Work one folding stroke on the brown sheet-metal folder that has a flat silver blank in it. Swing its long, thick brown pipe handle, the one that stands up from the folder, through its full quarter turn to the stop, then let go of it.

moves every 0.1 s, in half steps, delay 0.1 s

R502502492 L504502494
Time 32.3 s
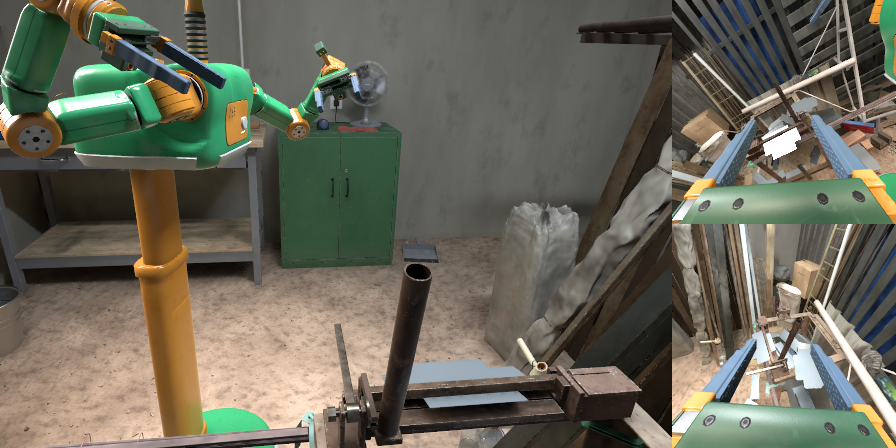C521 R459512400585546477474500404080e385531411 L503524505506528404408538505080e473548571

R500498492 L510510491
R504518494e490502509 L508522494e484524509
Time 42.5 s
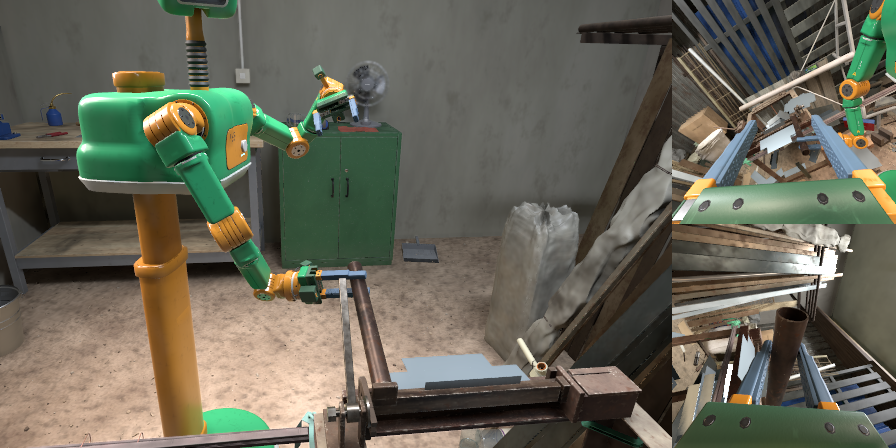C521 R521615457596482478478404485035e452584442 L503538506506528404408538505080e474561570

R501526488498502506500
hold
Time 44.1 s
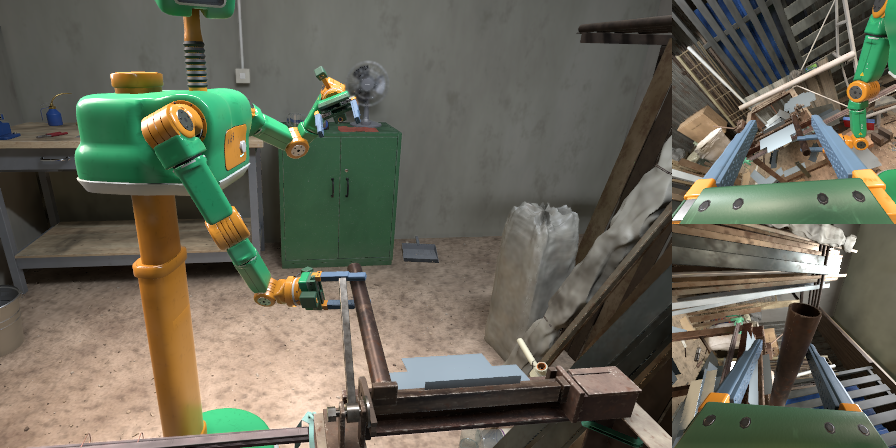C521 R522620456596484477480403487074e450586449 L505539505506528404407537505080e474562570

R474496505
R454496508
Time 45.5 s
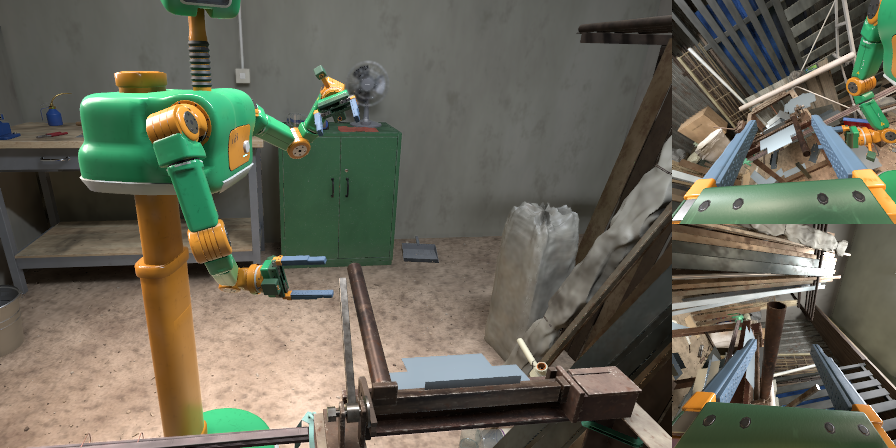C521 R500614461596483477480403487080e442587437 L504538505506528404407537505080e473562571

R502506496
R504508494
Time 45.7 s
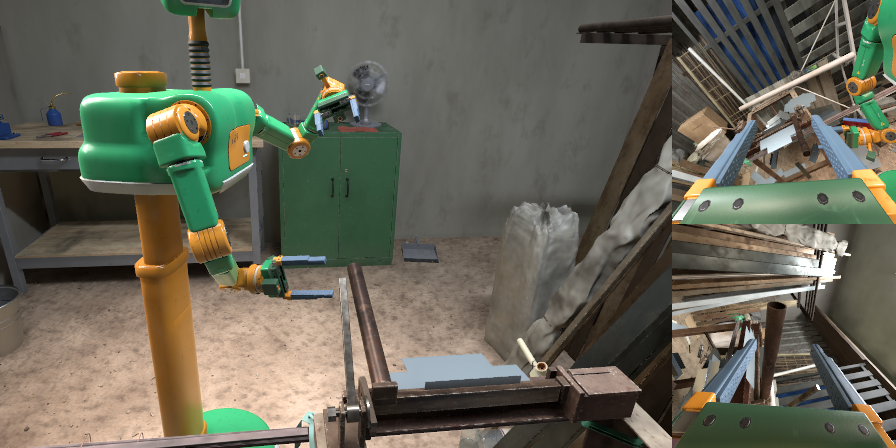C521 R500615461596483477480403487080e442587437 L504538505506528404407537505080e473562571

hold
hold
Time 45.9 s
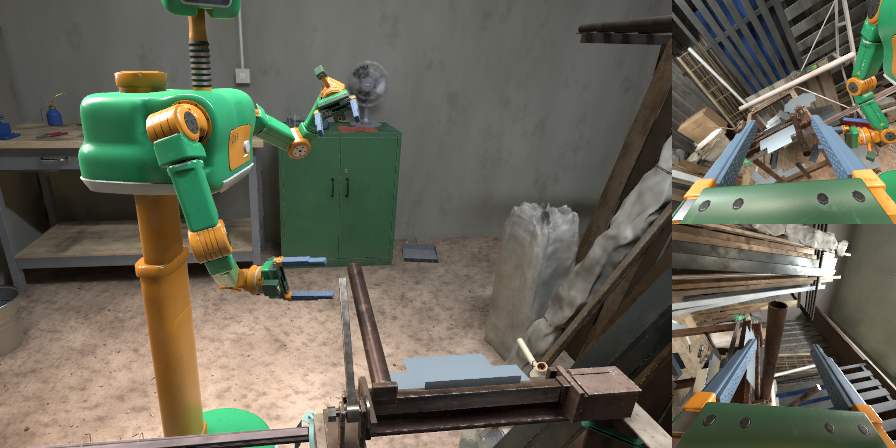C521 R501615461596483477480403487080e442587437 L504538505506528404407537505080e473562571

hold
hold
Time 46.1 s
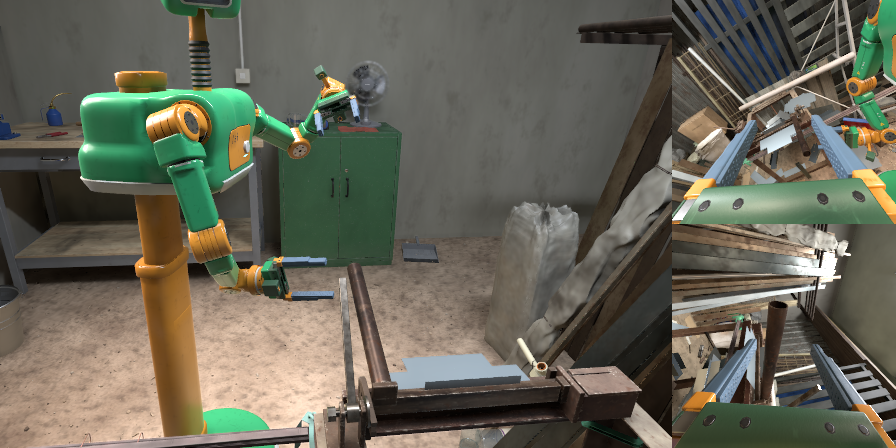C521 R501615461596483477480403487080e442588437 L504538505506528404407537505080e473562571

hold
hold
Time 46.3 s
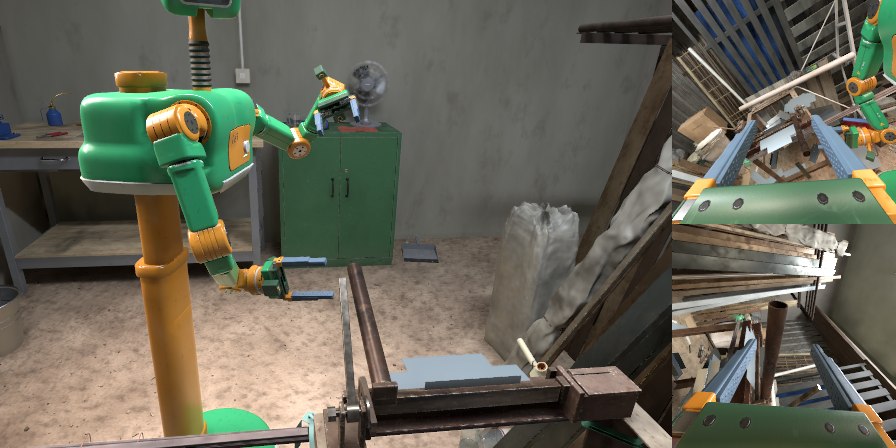C521 R501615461596483477480403487080e442588437 L504538505506528404407537505080e473562571

hold
hold
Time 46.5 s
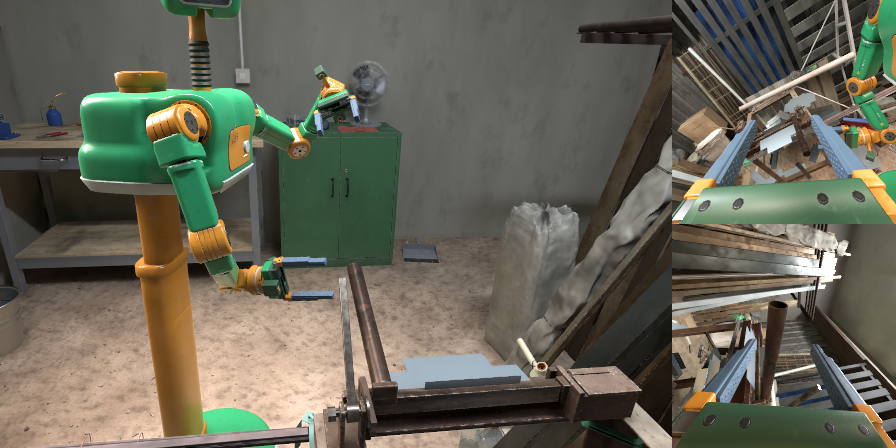C521 R501615461596483477480403487080e442588437 L504538505506528404407537505080e473562571

hold
hold
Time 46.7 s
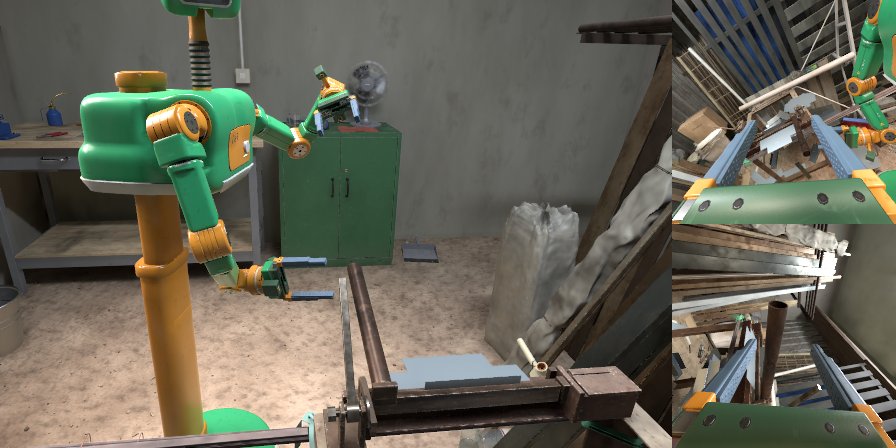C521 R501615461596483477480403487080e442588437 L504538505506528404407537505080e473562571

hold
hold
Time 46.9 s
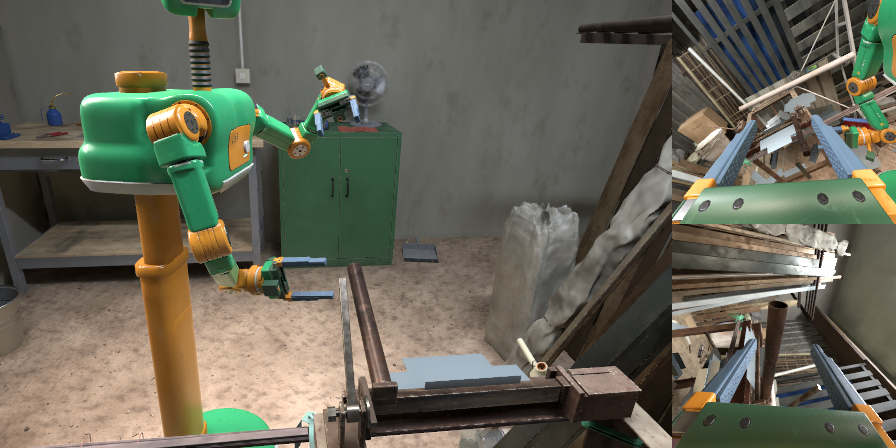C521 R501615461596483477480403487080e442588437 L504538505506528404407537505080e473562571

hold
hold
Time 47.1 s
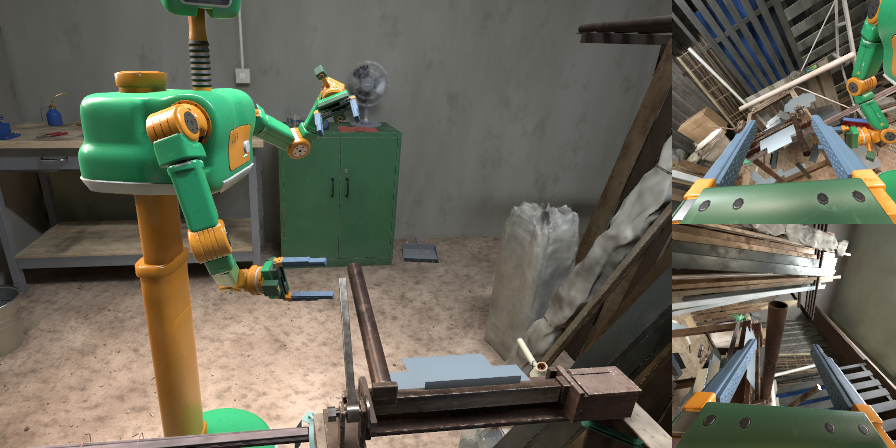C521 R501615461596483477480403487080e442588437 L504538505506528404407537505080e473562571

hold
hold
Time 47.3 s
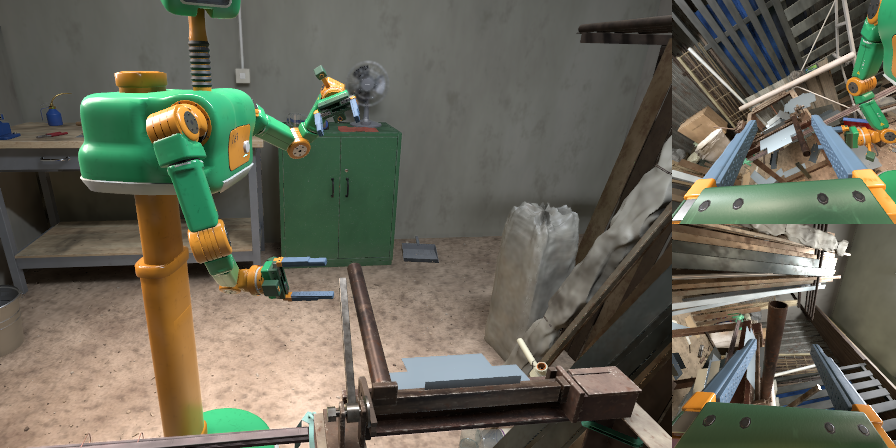C521 R501615461596483477480403487080e442588437 L504538505506528404407537505080e473562571

done
